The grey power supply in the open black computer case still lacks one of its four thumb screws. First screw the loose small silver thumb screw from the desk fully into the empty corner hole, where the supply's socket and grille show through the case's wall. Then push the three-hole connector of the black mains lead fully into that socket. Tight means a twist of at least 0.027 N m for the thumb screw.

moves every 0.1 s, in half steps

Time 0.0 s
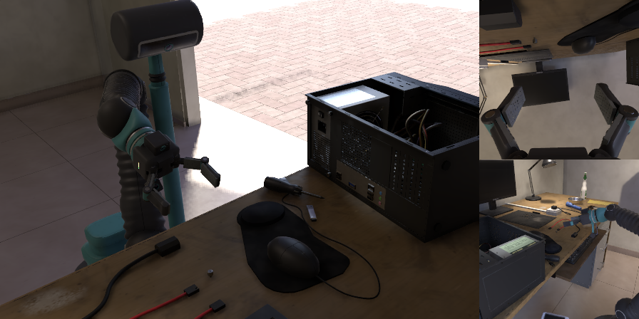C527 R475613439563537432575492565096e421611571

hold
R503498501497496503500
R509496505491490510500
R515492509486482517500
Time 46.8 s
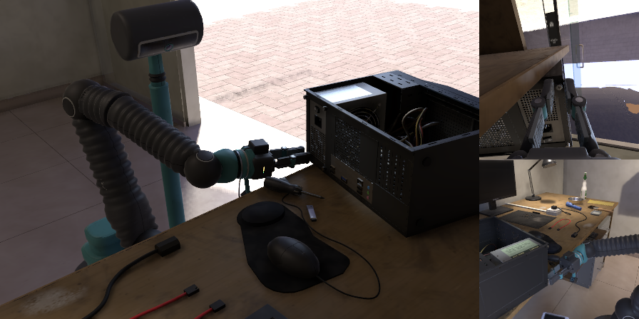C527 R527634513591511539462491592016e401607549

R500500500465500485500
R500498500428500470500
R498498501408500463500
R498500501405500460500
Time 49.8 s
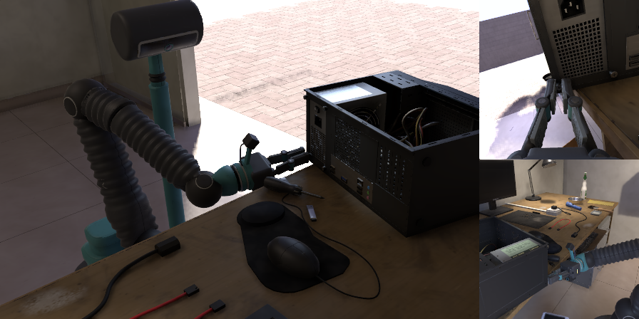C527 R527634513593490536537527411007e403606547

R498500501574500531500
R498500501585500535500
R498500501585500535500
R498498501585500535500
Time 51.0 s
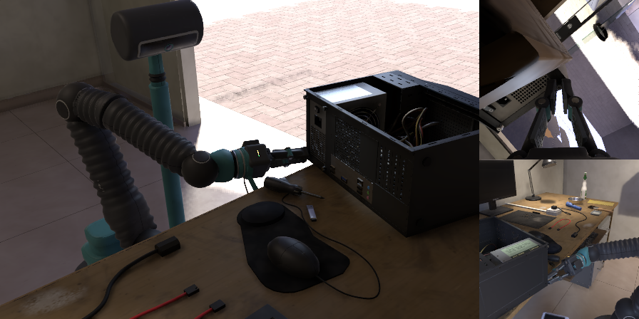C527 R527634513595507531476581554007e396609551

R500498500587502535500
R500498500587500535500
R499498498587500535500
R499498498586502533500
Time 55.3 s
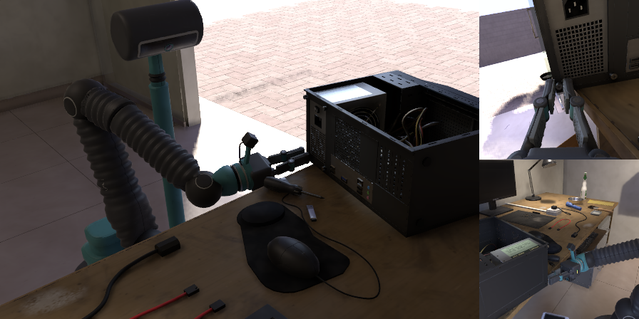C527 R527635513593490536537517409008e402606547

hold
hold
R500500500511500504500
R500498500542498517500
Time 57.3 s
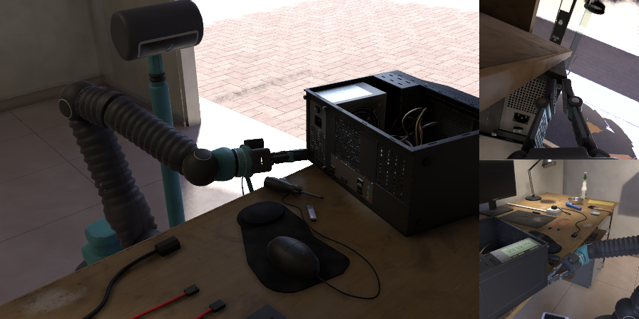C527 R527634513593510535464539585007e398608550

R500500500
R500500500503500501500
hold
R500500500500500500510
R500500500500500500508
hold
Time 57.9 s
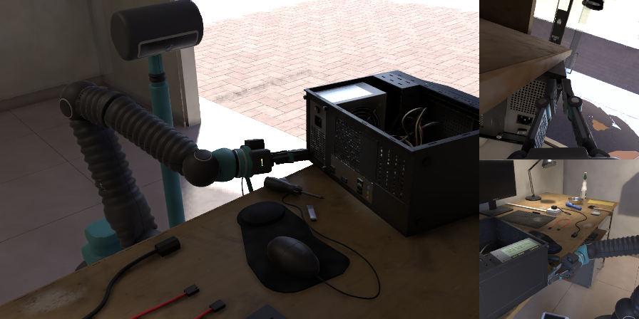C527 R527634513593510535463533587007e399608550

hold
hold
hold
hold
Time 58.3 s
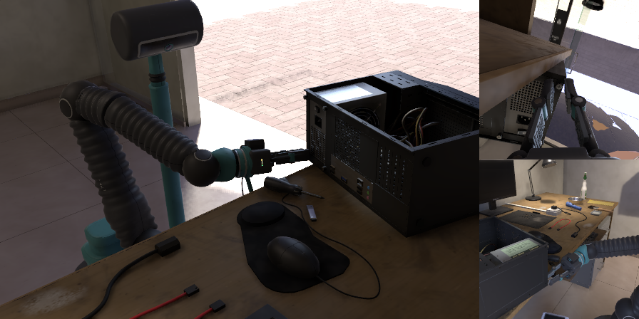C527 R527634513593510535463532587015e399608550

R487496499
R466488497
R453480492488498498500
R453474481470494496500
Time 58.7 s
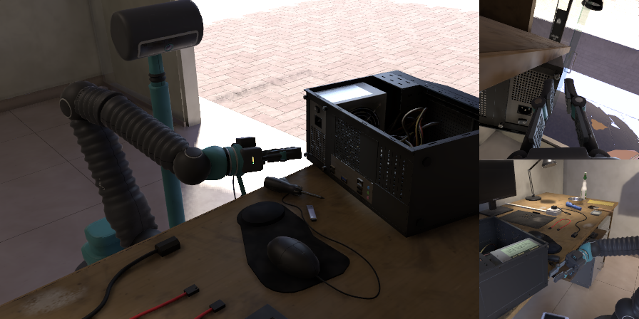C527 R521631512593511535463535586015e397610556

R459474470456490493500
R465476463447490492500
R469478459444488491500
R469478459441488490500
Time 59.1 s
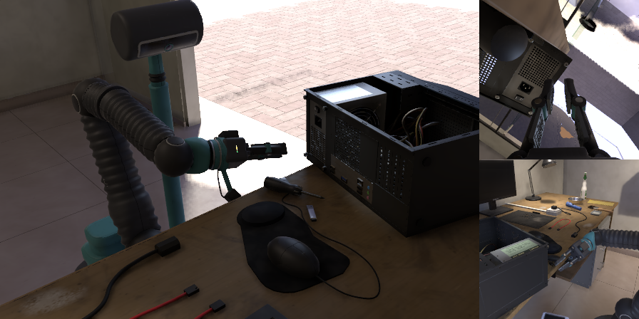C527 R514627506591517537461561569015e404610561

R469480459442486492500
R469480459443486494500
R468482457443484494500
R468482457443482494500
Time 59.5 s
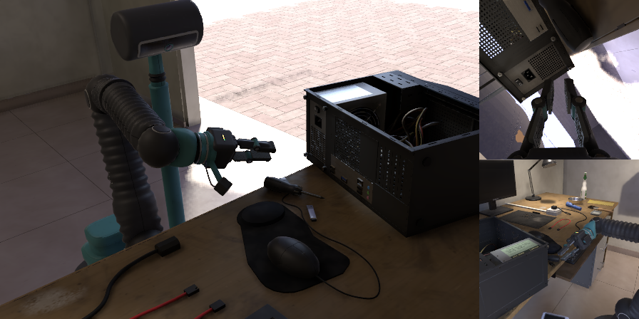C527 R507623497589527536460585534015e412608561

R468484455444482496500
R468484455444482496500
R468486455444480496500
R468488455445478498500
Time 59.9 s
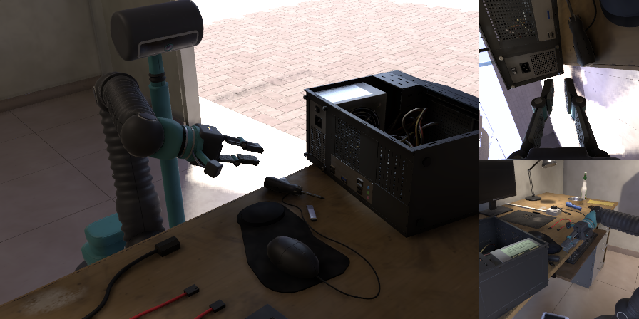C527 R499619487585540534462592487015e418606558

R465488454445476499500
R465490454445476499500
R464492452446476501500
R464492452447474503500
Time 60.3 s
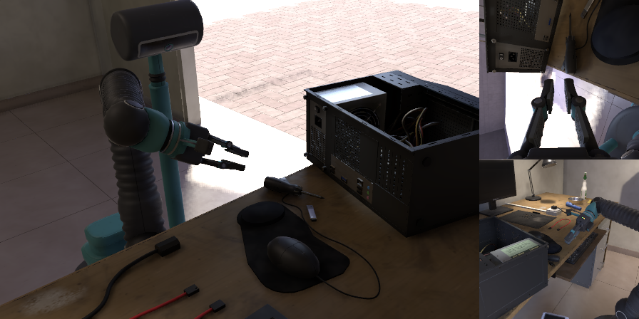C527 R492617477580552530469579447015e423604552

R464492452448472505500
R463494450448470505500
R463496450450468506500
R463498449451468508500
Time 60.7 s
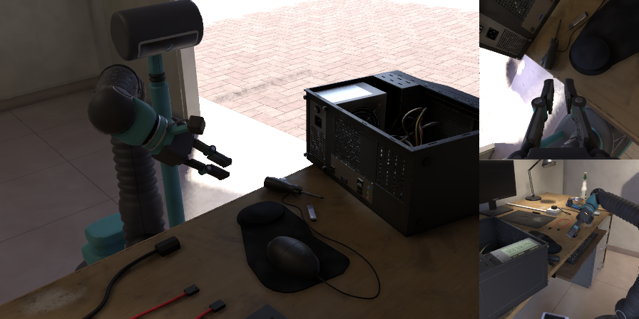C527 R485615468573563525479555419015e426602545

R461500449453468512500
R460502447453466512500
R460504447455464513500
R457504446459462515500
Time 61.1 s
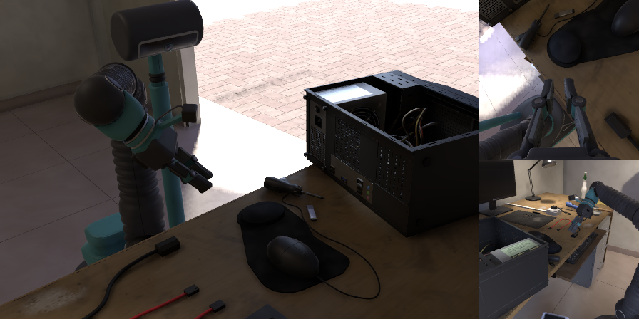C527 R477615457563576517499523403015e428601537

R457506445460460517500
R456508443462460518500
R456512443465458519500
R453514442468456522500
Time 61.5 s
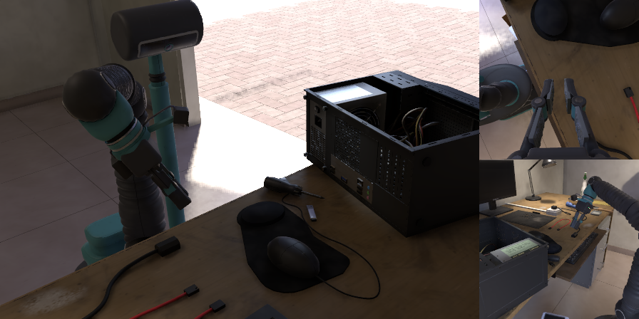C527 R467617445549587511526497404015e429601528

R457514445473458523500
R461514449476464521500
R470512461481472517500
R480508474488480512500
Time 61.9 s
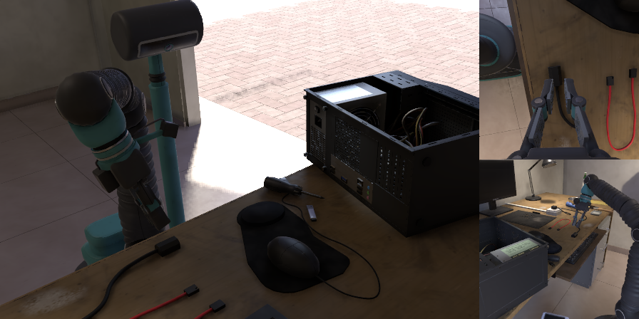C527 R459620434533594505554486417015e430601520

R489504485492488506500
hold
hold
R504520505508502503527
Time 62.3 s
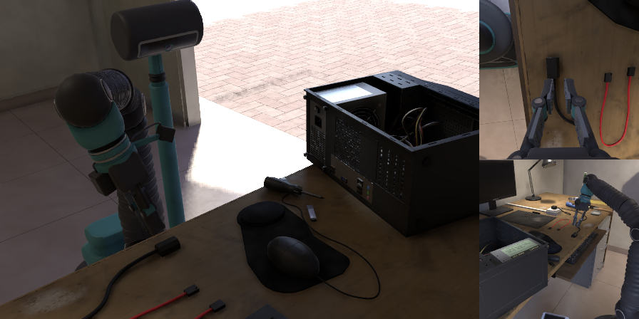C527 R457620431529596503561484422015e430601519

R508538508518502506500
R508546508519502505500
R504540505515500504500
R502534504513500505500
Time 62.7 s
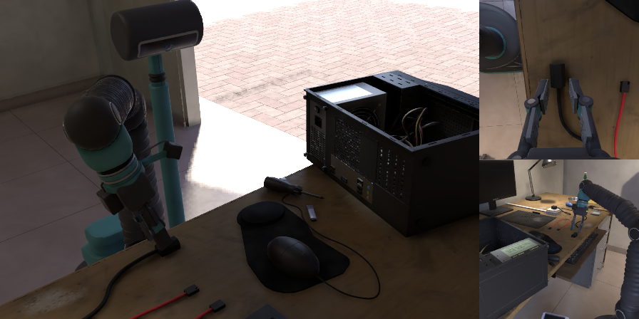C527 R458629433526596514560495420038e431601516

R501530502511500504500
R500518500507500501500
hold
hold
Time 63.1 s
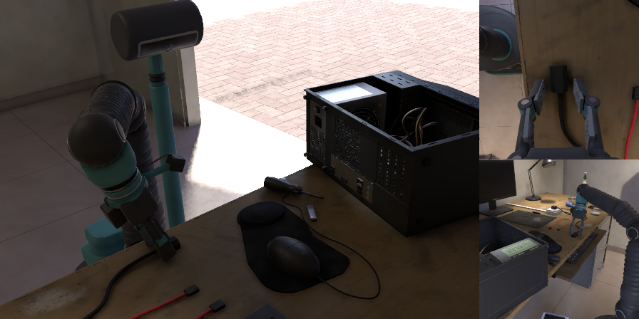C527 R458633433524595519560501420042e431601515

hold
R500500500500500500460
R500500500500500500460
R500500500500500500460
R500500500500500500461
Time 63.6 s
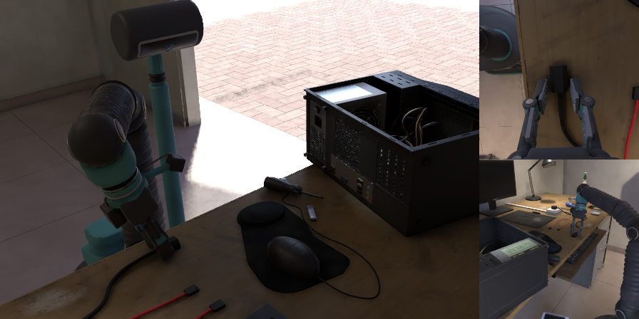C527 R458633433524595519560501420024e431601515

hold
hold
R503488501495500498500
R506466504485500496500
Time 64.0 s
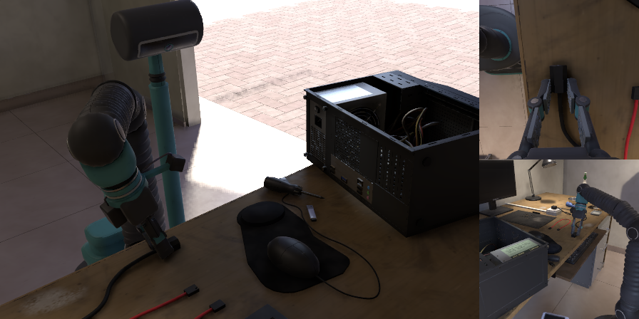C527 R458632433525595518560499420023e431601515

R518446516481502495500
R537436534478504494500
R557442556483506496500
R570458577495508498500
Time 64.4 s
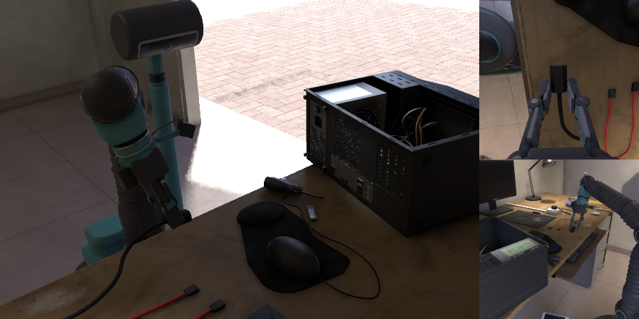C527 R465620440528596504558486420023e430601525

R579474588504510498500
R581480592506510498500
R581480593507512497500
R583478593507512497500
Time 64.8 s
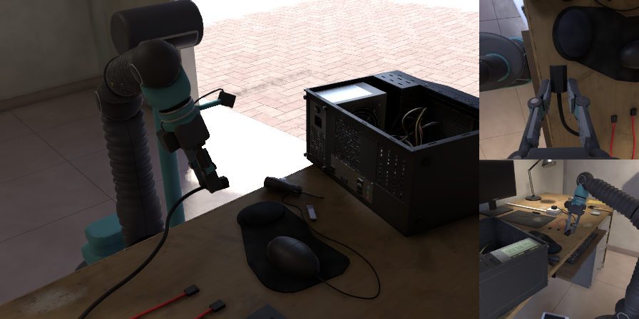C527 R482615459529596504551488415023e425601534

R583478593507510497500
R583478593509510496500
R583480593509510496500
R583480593511510495500
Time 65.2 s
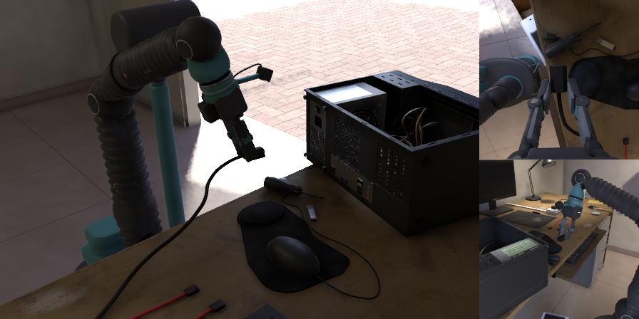C527 R499611479530595505544491411023e421601534

R581480587510510498500
R577482578510510502500
R573488564507506510500
R568492547500504520500
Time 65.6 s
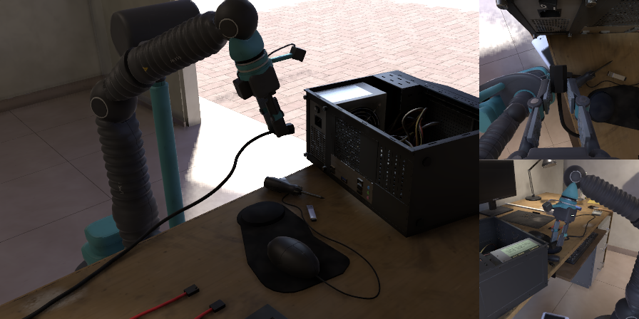C527 R515607495528596508538496408023e425601528

R559498531498502525500
R546500522497500523500
R529500512498500516500
hold
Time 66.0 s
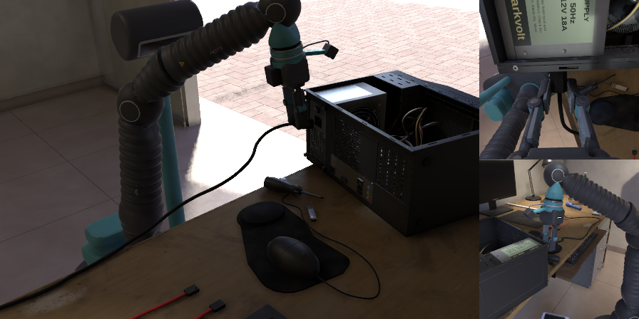C527 R525606501513599505538500407023e441601523

hold
hold
hold
hold
R503500503
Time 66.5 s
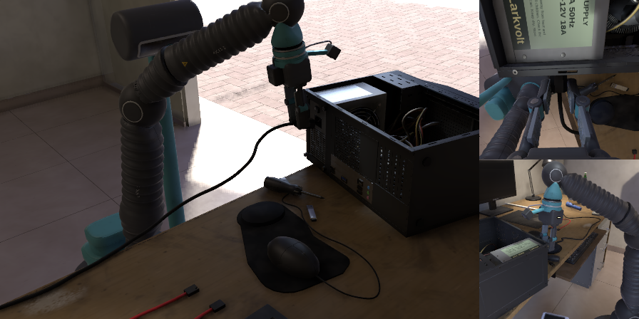C527 R525606501513599506538500407023e441601522

R508502508500498500500
R511504506
R511502504
R508500503
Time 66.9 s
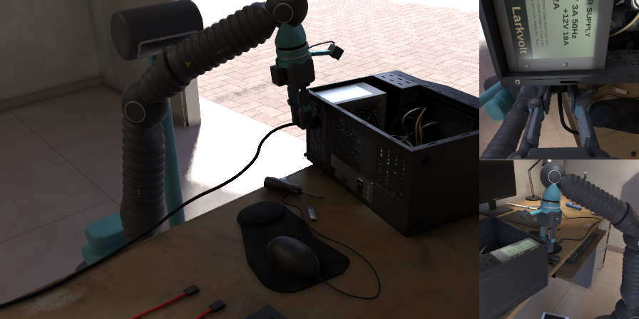C527 R527607502512599506539500408023e442602522

R506500504
R505500502
hold
R502498499499500498500
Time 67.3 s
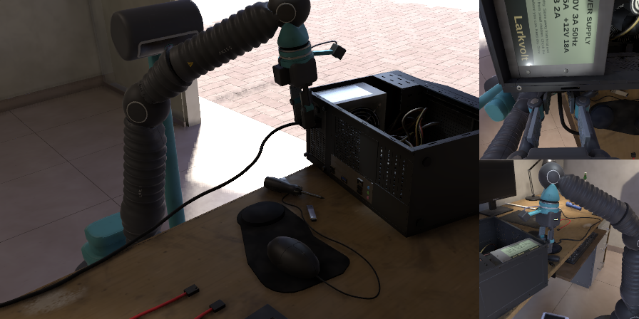C527 R528607502512599506539500408023e443602522

R500496500500500496500
R500498500504500489500
R500502500505500487500
R498502501506500484500
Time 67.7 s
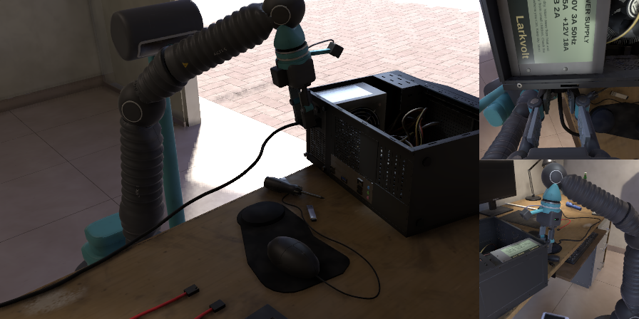C527 R528607502518598508539500408023e440601523

R500504500506500484500
R500502500505500487500
R500502500502500490500
R503502501502500495500
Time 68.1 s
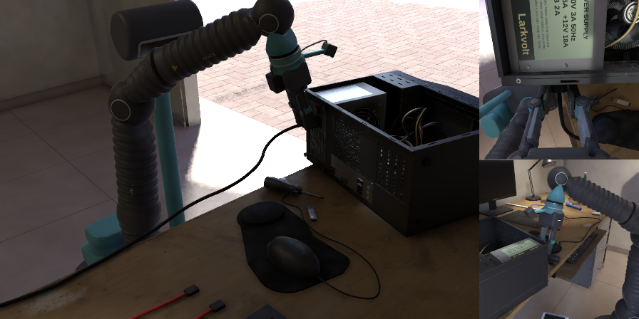C527 R529608502527596511539500408023e434601524

R505500502
R508500503
R509498505
R509500505
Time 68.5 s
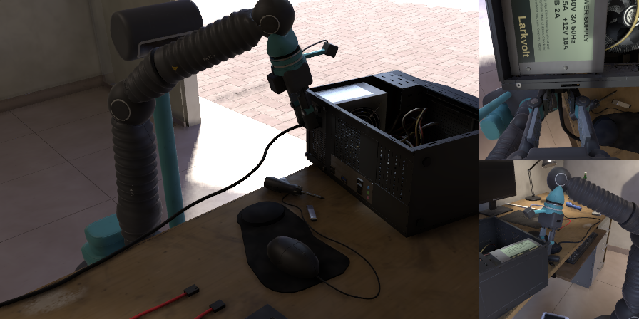C527 R530608503528595512539500408023e435601524

R511500504
R511500504
R508500503
hold
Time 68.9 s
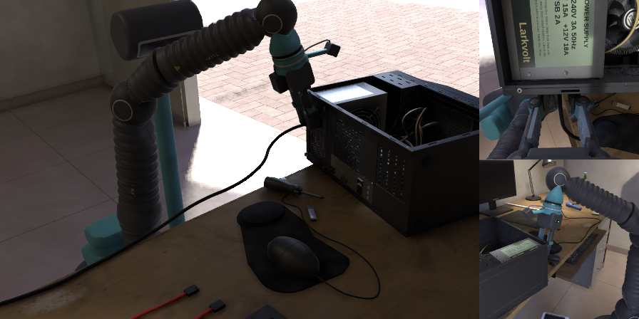C527 R531608503528595512539500408023e436601524

hold
R503500501
R500500500
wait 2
R500500500500500500540
hold
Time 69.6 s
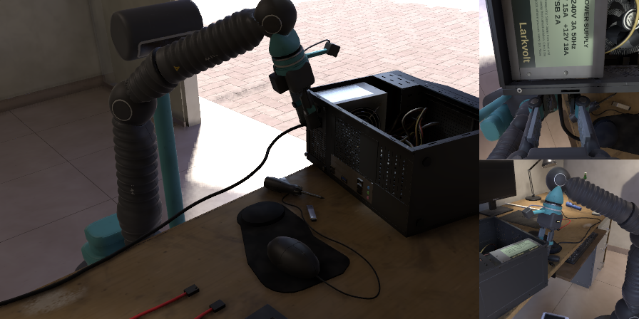C527 R531608503528595512539500408023e435601524

hold
hold
hold
hold
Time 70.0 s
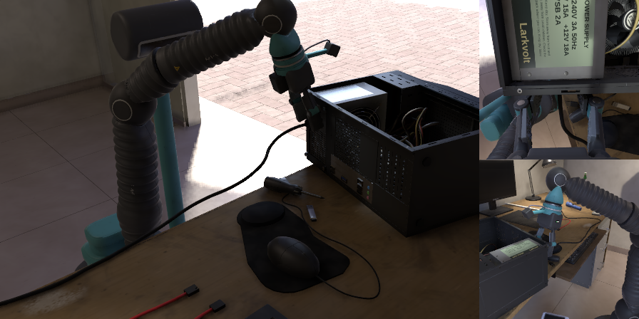C527 R531608503528595512539500408059e435601524

hold
hold
R492490497
R480476493496500500500
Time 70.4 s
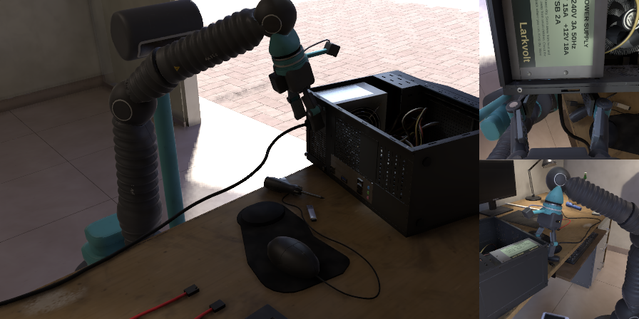C527 R530607503528595512539500408063e435601524

R475470491485496500500
R481476495468490503500
R487484501457488506500
R488486503450486506500
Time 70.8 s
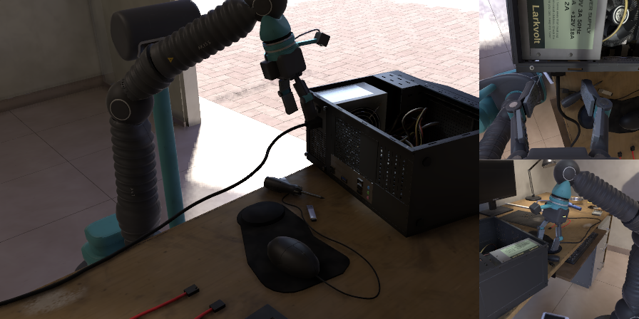C527 R526602502526596494544482412063e433601525

R487486501446484506500
R487484501446484506500
R493486503446486506500
R500488504446486506500
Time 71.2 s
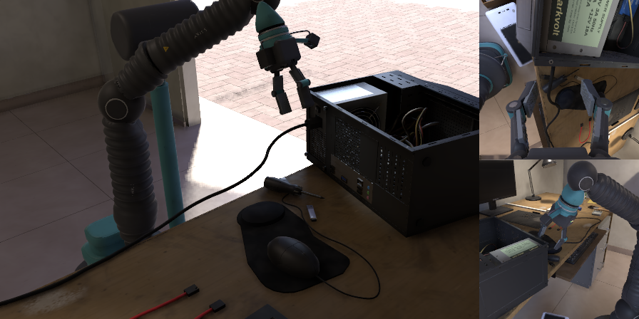C527 R524599502525588460554453430063e428601526

R507490506446484506500
R511494506446484506500
R514494507446484506500
R515494509445484504500
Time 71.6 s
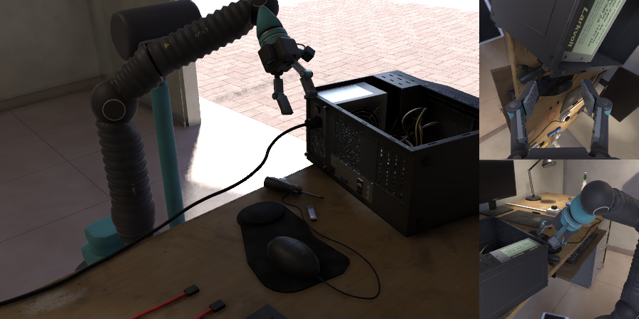C527 R526598504528567432563433460063e424601525

R515494509448486505500
R512492508451486503500
R513498505459488505500
R511506500469492504500
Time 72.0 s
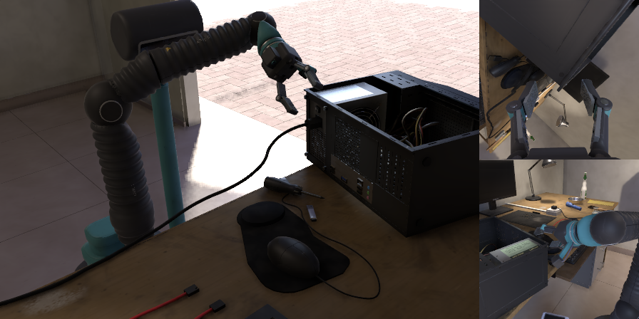C527 R529597505535541416568427492063e422601523

R515514494482494503500
R512520486492496501500
R508522488
R503520497501502497500
